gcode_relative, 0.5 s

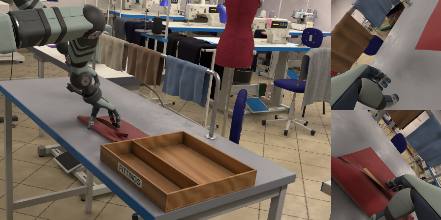R 532 -11 837, -1 0 -100, 100 -1 -1, 81, tips 12 -11 103, 18 87 105, 3 90 105, -11 90 103. L 613 259 886, -1 -1 -100, -96 27 1, 26, tips 13 -20 104, 18 -59 105, 3 -59 105, -11 -59 102. Base. Camera -175 -1245 1354, 59 75 -30, 80 -60 9

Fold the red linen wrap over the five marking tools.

T1 G91 G1 X0.1 Y-0.7 Z-3.5
T1 M100 (middle) 0.0 -1.1 0.0
T2 G91 G1 X0.0 Y0.0 Z0.0 A0.0 B0.0 C0.0 S26.2
